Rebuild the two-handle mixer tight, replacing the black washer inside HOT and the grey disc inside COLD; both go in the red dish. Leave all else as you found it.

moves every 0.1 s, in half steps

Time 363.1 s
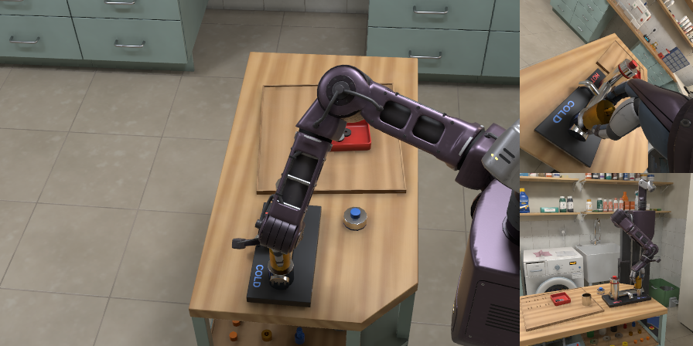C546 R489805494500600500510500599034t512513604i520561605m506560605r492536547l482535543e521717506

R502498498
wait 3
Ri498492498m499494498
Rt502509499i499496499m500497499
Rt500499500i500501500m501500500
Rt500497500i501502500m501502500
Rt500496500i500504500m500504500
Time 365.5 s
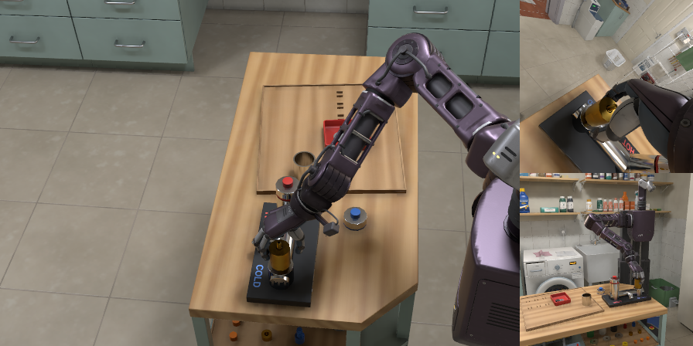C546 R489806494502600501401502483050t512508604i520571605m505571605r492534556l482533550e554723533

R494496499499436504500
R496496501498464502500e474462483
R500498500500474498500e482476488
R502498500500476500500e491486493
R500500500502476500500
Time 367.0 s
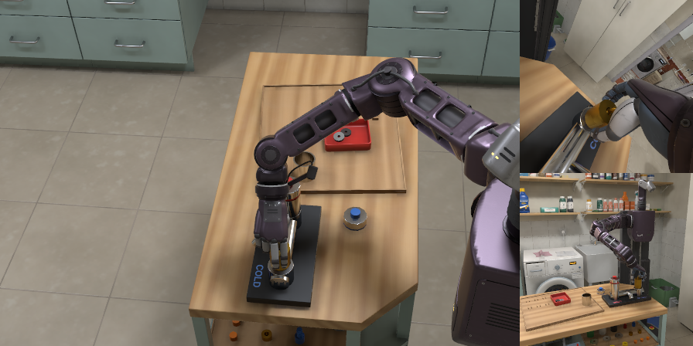C546 R488805494500600500505500400050t512508604i520571605m505571605r492534556l482533550e543734528

R501500496502386500500e415494436
R501502496502396500500e410458425
R502500498502408500500e411434417
R500496502502440502500
Re474474469
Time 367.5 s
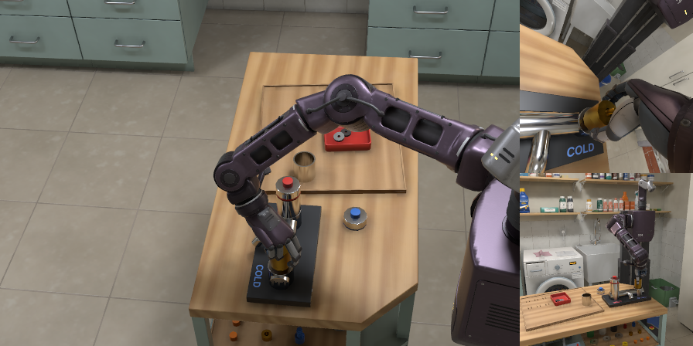C546 R488805494500600499576500435050t512508604i520571605m505571605r492534556l482533550e523726511

hold
R502498502502500500500
R500498498
hold
Rt500505500i500495500m500495500
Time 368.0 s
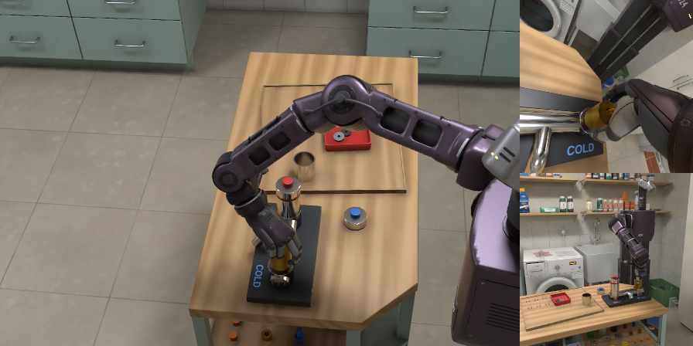C546 R488805494500600500577500437050t512508604i520571605m505571605r492534556l482533550e523725510

hold
Rt500505500i500495500m500495500
Rt500504500i500495500m500495500
Rt500504500i500495500m500495500
Rt500504500i500495500m500495500
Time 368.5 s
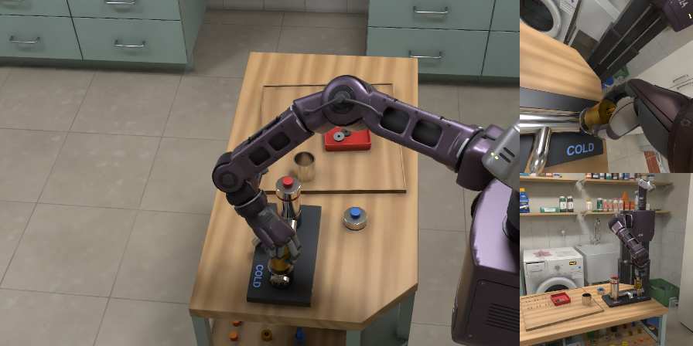C546 R488805494500600500577500437037t512513605i520563605m505564605r492534556l482533550e523725510

Rt500501500i500499500m500499500
Rt501508499i499497499m500497499r500500499l500500499
Rt501515497i499494499m500494498r500500497l501500498
Rt501519496i499492498m500492497
R502500498500524500500i499492499l501500498
R506500499500568500500t501518496i499490498m499490497r500500498l501500498
R506500499500604500500t501516497i499491499m499491498r500500498
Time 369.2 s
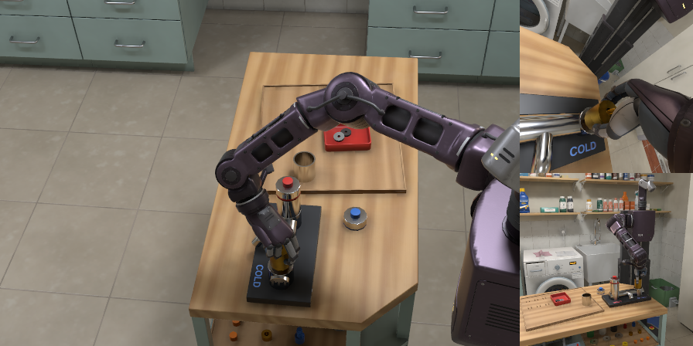C546 R488805494500600500564500423035t512515604i520562605m506563605r492534553l483533548e526725514

R506500497500618500500t501514498i499493499m499492499r500500498l500500498
R503498496500618500500t503516497i499492499m500491498r500500498l500500498
R501498496500622500500t504518496i499491498m500490497r500500498
R499498496500618502500m500490497r500500498l500500498e597516562
R500500498500612502500r500501498e591526553
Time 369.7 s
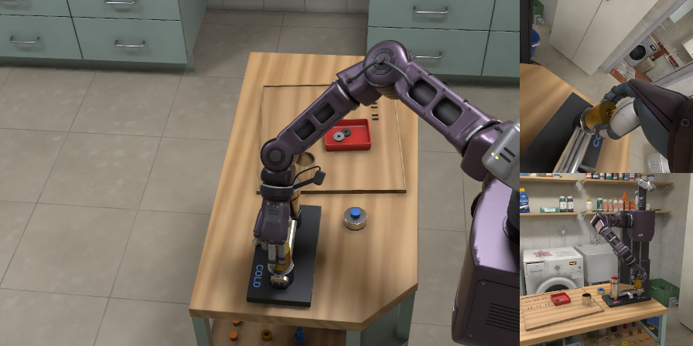C546 R489805494501600501470501405034t511515604i520561605m505563605r492534550l482533545e545723529

R500498498500600502500t504519496l500501499
R499498496498570502500
R499498496500544502500
R500498498500530500500t503517497r499501499l500501499e484460488
R500498500502526500500t503512498i499493499m500493498e484472488
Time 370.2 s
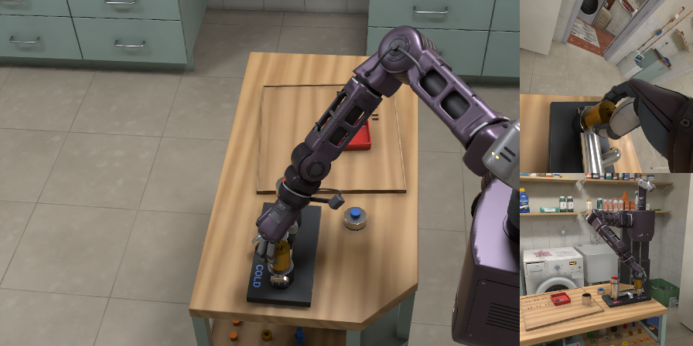C546 R488805494500600500423500436034t512515604i520562605m505563605r492535548l482534544e549717531

R502498498500526500500
R503498496500526500500t502513498r500501499e509506505
R501500496498528500500
R500498498500528500500t502514498m500492499
R502498498500538500500t502514498i499494499
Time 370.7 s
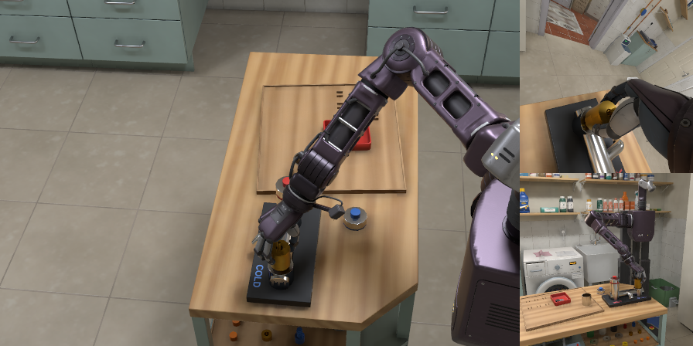C546 R488805493500600500411500455035t512515604i520562605m505563605r492536547l482535543e553720533

R502500498502568498500t503515497i499493499m500491498
R498500500502602500500t503513498m499492498e517572506
R498498500500618502500t503515497m499491497
R498498500500622502500t502517496i499491498m499490497e450540474
R498500500500620500500t501518496e420512460
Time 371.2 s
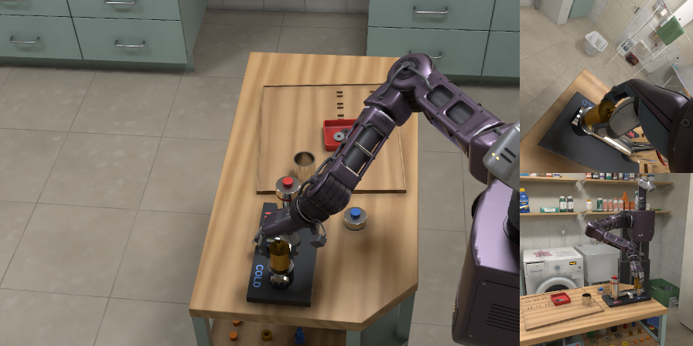C546 R488805494501600499405501532034t514515605i520562605m505563605r492536547l482535543e553735533

R498500496500620500500e383456436
R500500498502620500500
R501498504504620499500e376396395
R501496506504622498500e400420394
R501496504502608498500e433448414
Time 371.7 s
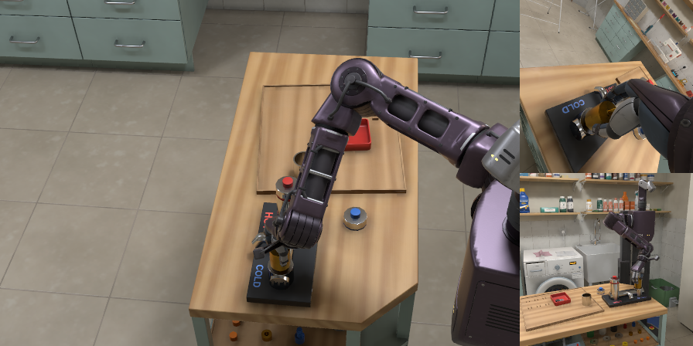C546 R487805494500600500478500598034t512515604i520561605m505563605r492536547l482535543e525719512

R502498502500566500500
R502496502500528500500
hold
Rt502518496
Rt502517497i499493499m500492498
Rt501508499i499497499m500496499
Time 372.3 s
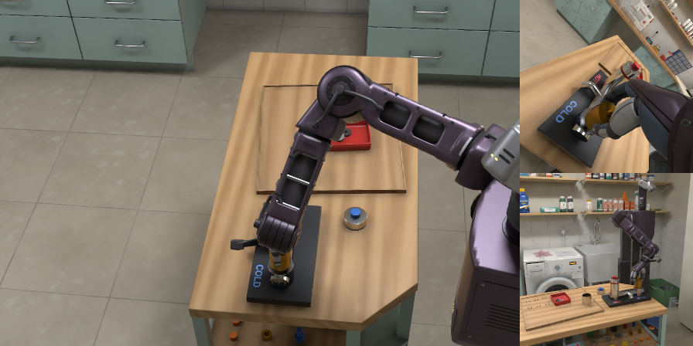C546 R487805494500600500507500600034t513514605i520561605m505562605r492536547l482535543e521717506

Rt500499500i500501500m500501500
Rt500498500i500503500m500503500
Rt500496500i500505500m500505500
Rt500494500i500508500m500507500r500500501l500499502
Ri500507500r500498505l500499504
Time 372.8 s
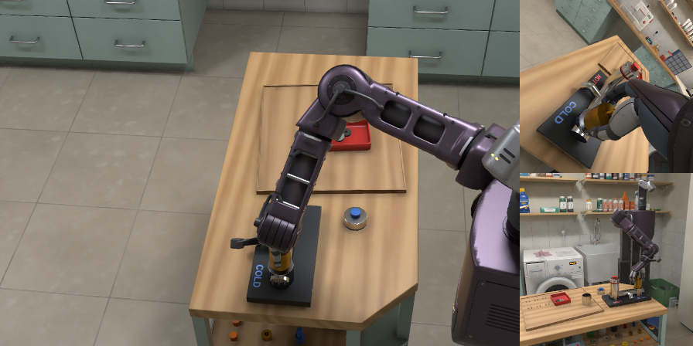C546 R487805495500600500507500600046t512508605i520567605m505568605r492536548l482534544e521717507

Rt500498500r500499504
R501500496500498500500
R500500498500468500500r500498503l500500501e502480498
R500500498500424500500r500498503l500500501
R502498498500390500500l500500501
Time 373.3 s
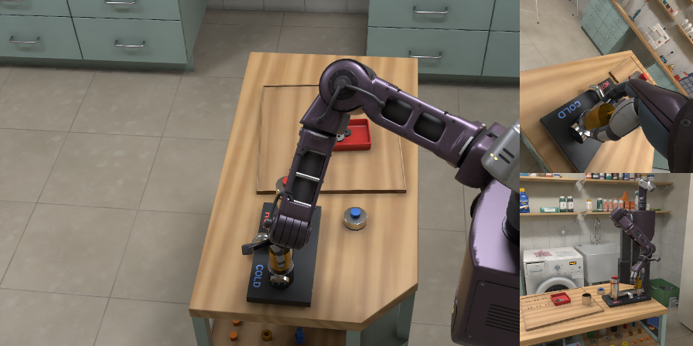C546 R487805495500600500475500597050t512507605i520570605m505570605r492533553l481533547e522714507

R505498495500382500500r500500502l500500501e562506575
R505500495500382500500l500500501e589536600
R504500498500380500500l501500501e610554605
R502498500498380502500r500501501l501499502e621552594
R502498500498380502500l501500501e612540572
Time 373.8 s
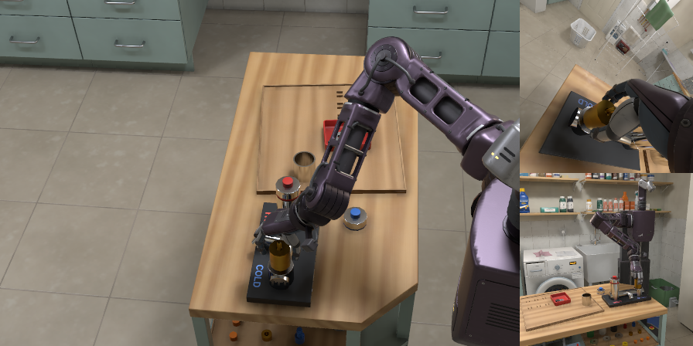C546 R488805494501600500404501528050t512507605i520570605m505570605r492533555l482533549e543720528

R502498500500384502500l500500501e582524544
R501500496500384500500e538490517
R498498496498406502500
R494496499496442502500e474454483
R496496501498468500500e480466486
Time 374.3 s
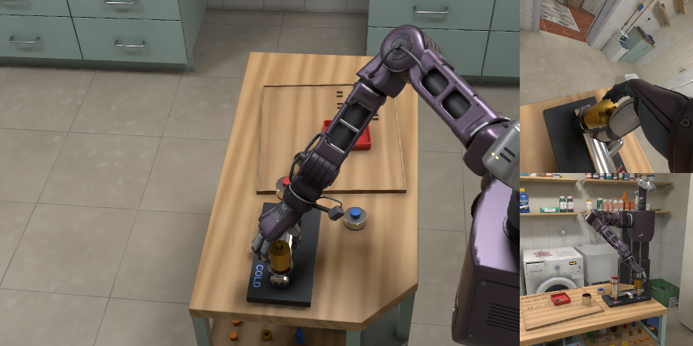C546 R488805494500600500411500455050t512507605i520570605m505570605r492534556l482533550e550717531

R500498500500476500500e485482490
R500498502502476500500e498496498
R498498500502476502500
R499500496500476500500
R501500496500474500500
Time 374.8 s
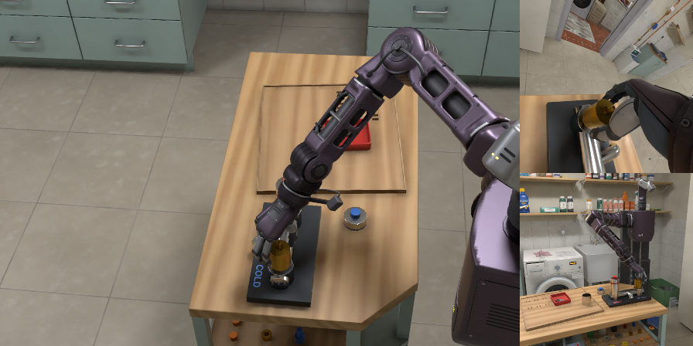C546 R488805494500600500422500438050t512507605i520570605m505570605r492534556l482533550e550718532

R504500498500474500500
R502498498500472500500e520546512
R501500496500448500500
R502500498500420500500
R502498498500398500500
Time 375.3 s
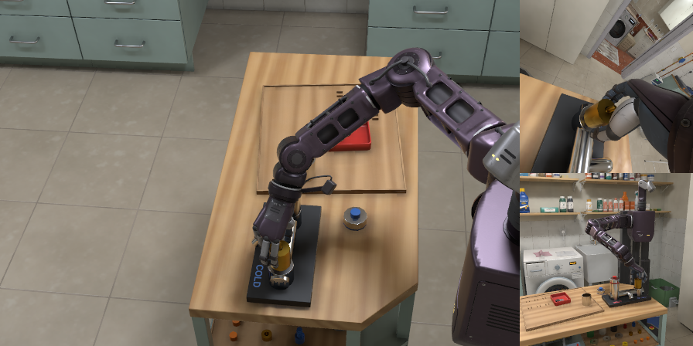C546 R488805495500600500457501410050t512507605i520570605m505570605r492534556l482533550e553731533

R501498496500386500500
R501498496500380500500
R501500496500380500500e410502441
R501500496500386500500e403472432
R501500496502394500500e401436420
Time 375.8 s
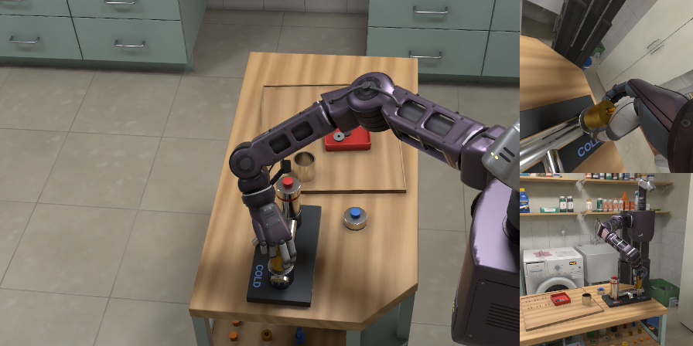C546 R488805494500600499551499414050t512507605i520570605m505570605r492534556l482533550e535735522

R502498498502408500500e408424413
R500496502502442502500
R500496502
hold
R502498502502500500500
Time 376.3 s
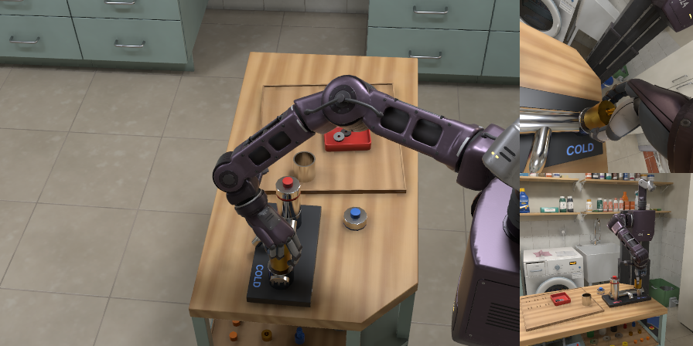C546 R488805494500600499577500436050t512507605i520570605m505570605r492534556l482533550e523726510

hold
Rt500504500i500495500m500495500
hold
R502500498t500504500i500495500m500495500
Rt500504500i500495500m500495500
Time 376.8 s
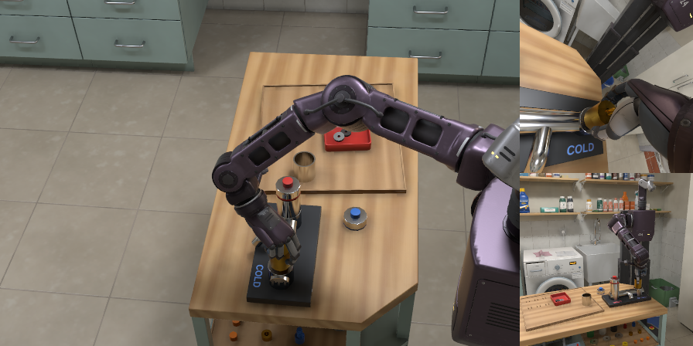C546 R488805494500600500577500437041t513511605i520565605m505565605r492534556l482533550e523726510

Rt500504500i500495500m500495500
Rt500504500i500495500m501500500
Rt500504500i499500500
Rt500504499i499498500m500497499
Rt501510498i499495499m500492498r500500498l500500499
Rt501516496i499490498m499489497l501500498
R502498498500524500500t501517497i499490498r500500497
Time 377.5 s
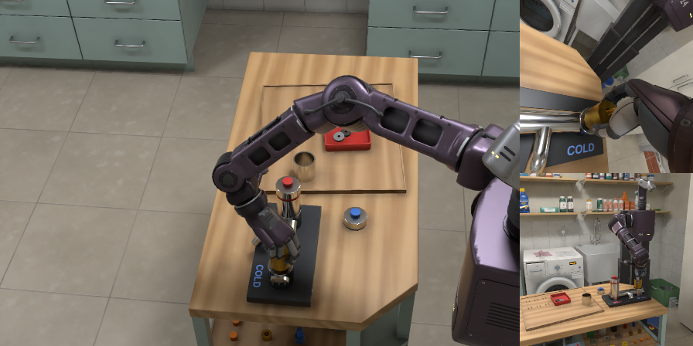C546 R488805494500600500577500437035t513515604i520562605m505564605r492534554l482533549e523726510

R504500498500568500500t501517496i499490498m500489497l501500498e545510553
R504500498500604500500m500489497r500500498l500500498
R504498498500618500500r500500498l500500498
R502498498500620500500r500500498l500500498
R500498498500620502500
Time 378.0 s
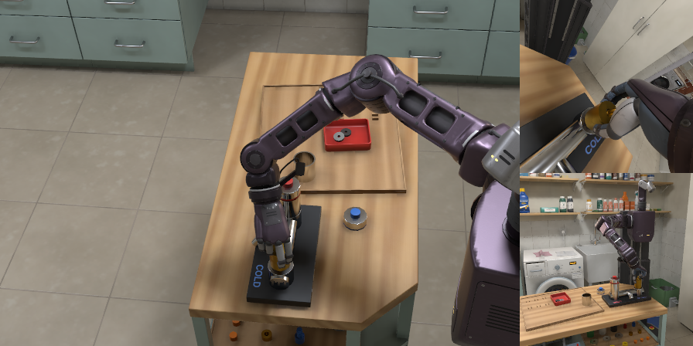C546 R489805494501600500510500400034t511515604i520561605m505563605r492534551l482533546e538726525

R500498498500620502500t504517496r500500498l500500498e594510561
R498498500500614502500e582508546
R498498500500600502500
R500498498500570502500t502517497r500501498l500501499
R499498496500542500500
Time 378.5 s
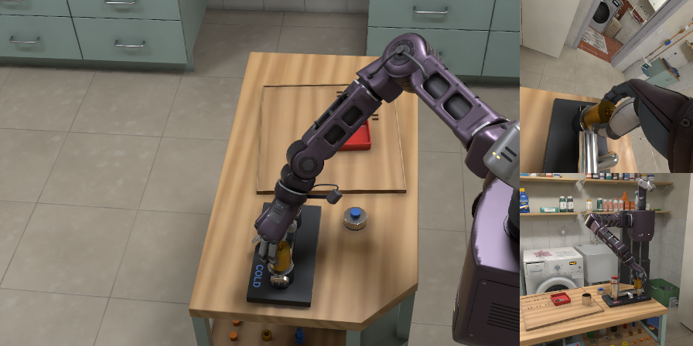C546 R488805494500600500430500429034t514516604i520562605m505563605r492534549l482534544e551721532

R500498500500528500500e484460488
R500498500500526500500e491470491
R502498500500526500500
R502498498500526500500t500518496r499501499l500501499e511506507
R502498498500526500500
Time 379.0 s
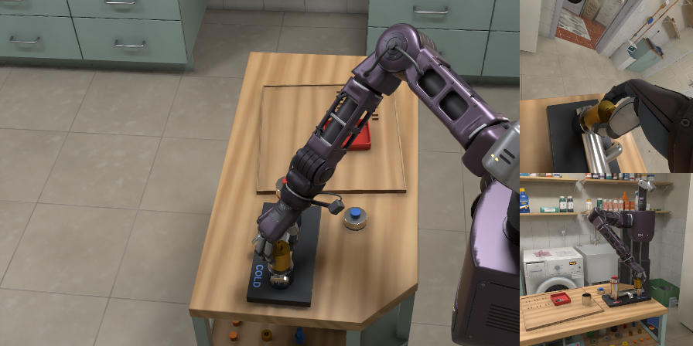C546 R488805494500600500416500446034t513515605i520562605m505563605r492535548l482535543e549715530

R502498498500528500500
R502498498500536500500
R502500498502566500500
R500498500502598500500e519572506
R498498502502616502500
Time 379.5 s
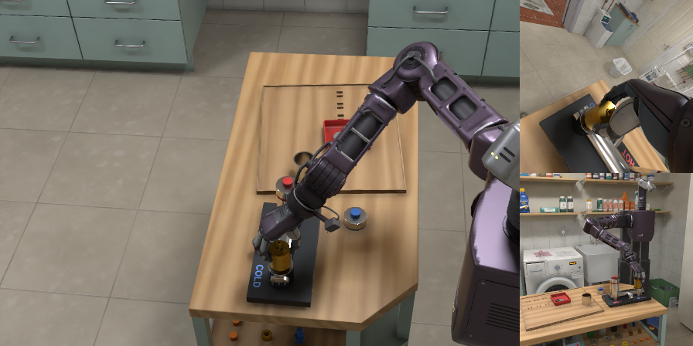C546 R488805494501600500401501490034t512516604i520562605m505563605r491535547l482535543e557731535

R498498502500620502500e453538476
R500498500500620502500e425512463
R500500498500620500500e388464440
R500500498500620498500
R500498502502622498500
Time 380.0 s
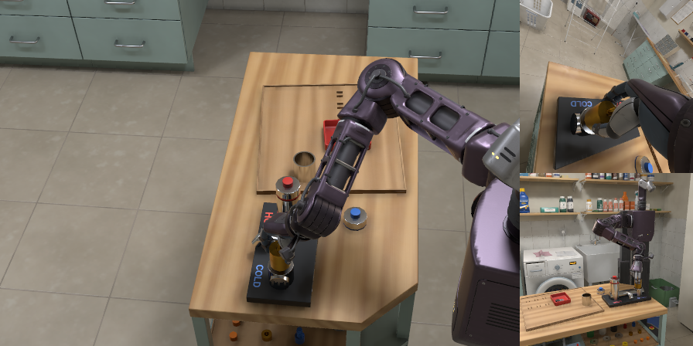C546 R488806494500600498439501579034t512515604i520562605m505563605r491535547l482535543e537729524

R502496504504622499500e393412391
R502496504504612499500e421440403
R502496502502572500500
R502496502500530500500e488492481
hold
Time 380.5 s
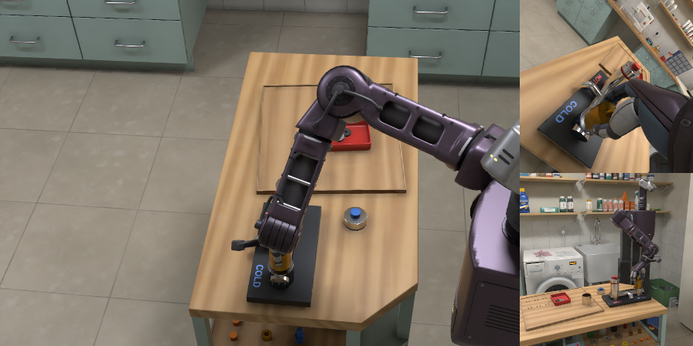C546 R488805494500600500507500600034t512514604i520561605m505562605r491535547l482535543e521717507

hold
R502498498500500500500i499493499m499492498r500501500
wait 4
R502498498
hold
hold
hold
Rt501513498i500495499m500494499
Rt500503500i500499500m500499500
Rt500498500i500502500m500501500
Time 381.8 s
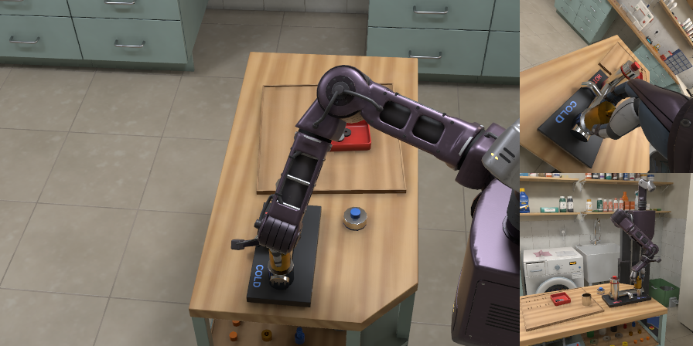C546 R488805494500600500508500600035t512514605i520561605m504562606r491536547l482535543e521717506

Rt500496500i500504500m500504500
Rt500494500i500508500m500507500r500500501l500500501
Rt500493500i500509500m500508500r500498503l500499503
Rt500497500i500506500m501505500
Rr500500504l500499503
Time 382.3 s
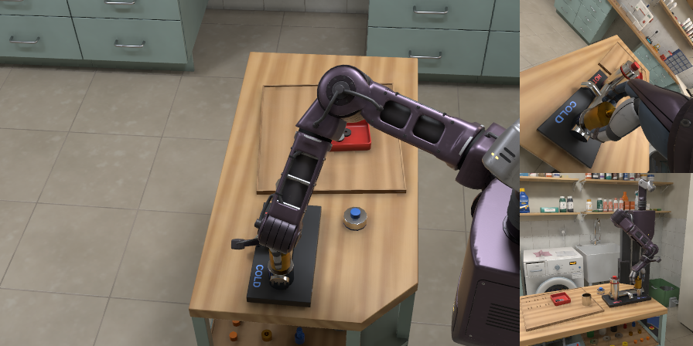C546 R488805494500600500508500600051t512506605i520570606m505570606r491534549l481534545e521717506

R502500498500486500500t501501500r500500503e500492498
R502498498500446500500l501498503e509472505
R502496500500406500500t500501500r500500502l501499504
R504496498500384498500t500501500l501499502e550490560
R505498495500380498500r500500502l500500502e578528591
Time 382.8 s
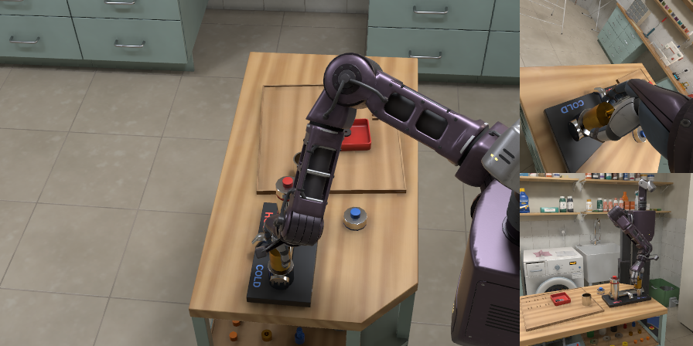C546 R488805494501600500455501590050t513508605i520571605m505571606r491535553l482533549e525713511

R504500498500382500500e600548602
R502500500500382502500e615550598
R500498498498380502500r500499501e617548582
R500498498498380502500e602536560
R502500500500382500500e565510532
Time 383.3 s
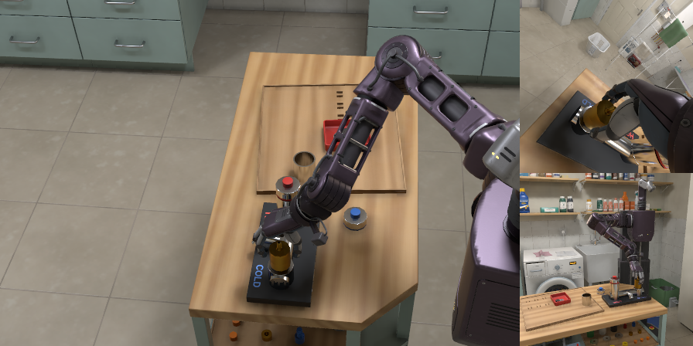C546 R488805494501600500400501509050t513508605i520571605m505571606r491534555l482533550e550723532

R500500498498392502500
R496498499498424502500e480450486
R496494501498458502500e478458485
R500496500500474500500e482478488
R500498500500478500500e487490492
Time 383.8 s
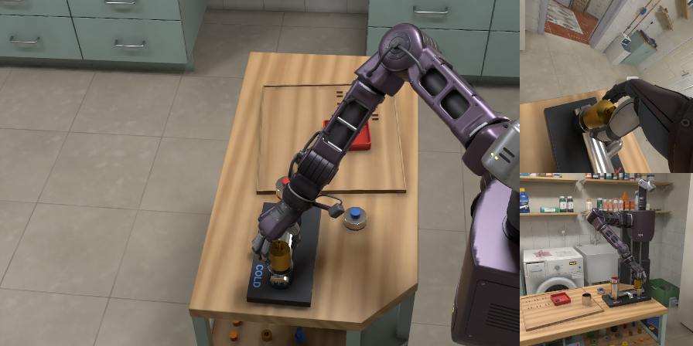C546 R488805494500600500413500451050t513508605i520571605m505571606r491534555l482533550e549715531

R500500498500476500500
R498500498500476500500
R501500496500476500500
R504500498500476500500
R504498498500474500500
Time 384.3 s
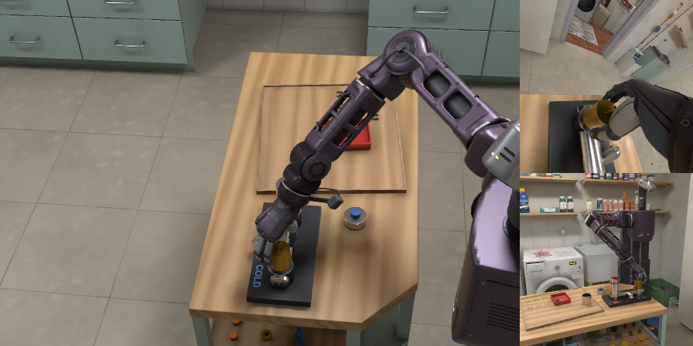C546 R488805494500600500424500435050t513508605i520571605m505571606r491534555l482533550e552722533

R502498498500466500500
R500500498502440500500e508566501
R500500498500412500500
R502500498500392500500
R499498494498382502500e430526460
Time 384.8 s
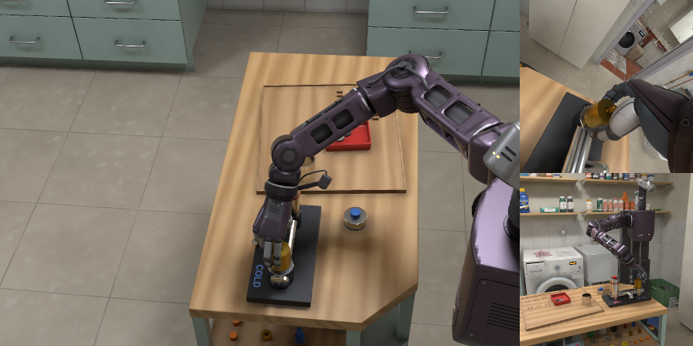C546 R488805495501600500471501404050t513508605i520571605m505571606r491534555l482533550e551735532

R501498494500380502500
R501498496500380500500e403490438
R501500496502388500500e402464430
R499498496502398500500e399434416
R500496500502418500500e417430420
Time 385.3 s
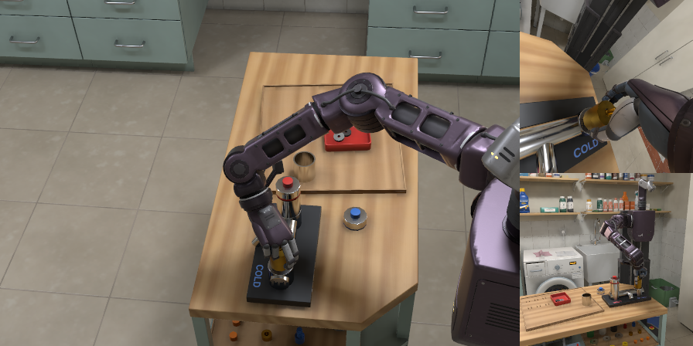C546 R488806493500600499563499422050t513508605i520571605m505571606r491534555l482533550e528731516

R501494504502454500500
hold
hold
hold
Rt500503500i500497500m500496500
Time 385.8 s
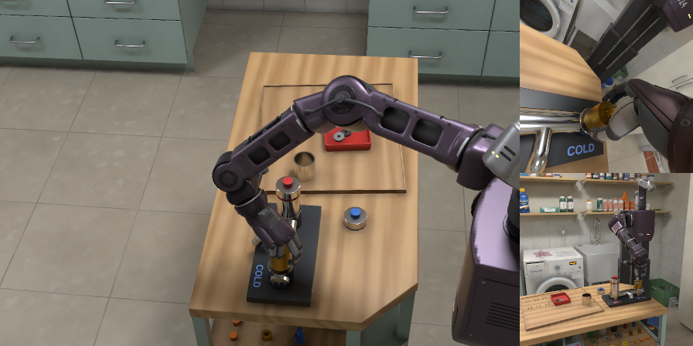C546 R488805495500600499577499436050t513508605i520571605m505571606r491534555l482533550e523726510

Rt500505500i500495500m500495500
Rm500494500
Rt500504500i500495500m500494500
Rt500504500i500495500m500494500
Rt500504500i500494500m500499500
Rt500501500i500494500m500500499
Rt500504499i499498499m500496498
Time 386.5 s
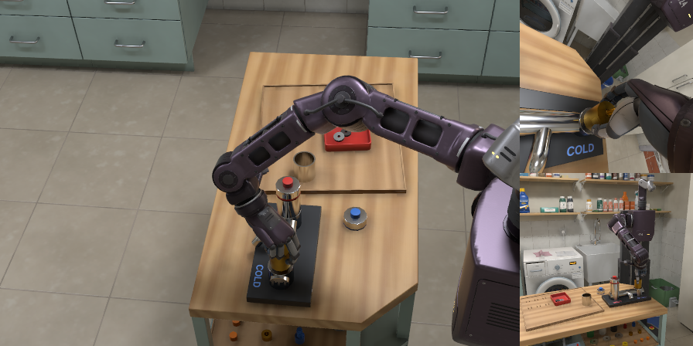C546 R488805494500600500577499436036t513514604i520563605m505564605r491534555l482533550e523726510

Rt501510498i499495499m500492498r500500498l501500498
Rt501513498i499494499m500491498
R500498498500502502500i499494499r500500497
R502498498500536502500i499493499l501500498
R502500498502580500500m499491498r500500498
R504500498500610500500t501514498i499492499m499490498r500500498l501500498
R502498498500620500500t501516496i499492498r500500498l500500498
